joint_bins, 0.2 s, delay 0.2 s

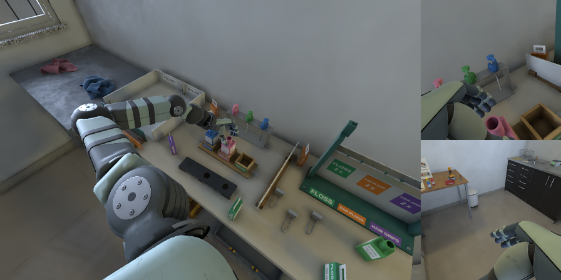R joints 167 8 18 92 83 -34 83, 468 -371 1325, 64 -26 -73, -57 -79 -21, 81, tips 13 -10 103, 18 89 104, 3 90 105, -11 90 102. L joints 108 106 59 110 32 -2 -61, 418 434 949, 18 -48 -86, -95 -31 -3, 51, tips 12 -5 104, 17 -68 105, 3 -69 106, -11 -68 102. Torso joints 787. Base. Head 58 50. Camera 93 68 1516, 34 54 -77, 85 -53 0

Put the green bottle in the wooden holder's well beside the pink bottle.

129 128 128 129 128 128 128 255 128 128 128 128 128 128 128 128 128 128 128 128 128 108 119 140 119 142 144 194 128 129 128 128 126 128 128 127 128 129 127 128 128 128 128 128 128 128
